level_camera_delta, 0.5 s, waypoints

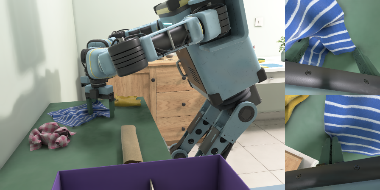R -244 345 1133, 0 100 0, -57 0 -82, 2. L -188 360 976, 0 100 0, 91 0 -42, 97. Base. Camera 1153, -1 28 96, 100 4 0

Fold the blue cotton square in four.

R500500500500500500501 L511481499500509501470 B500500500
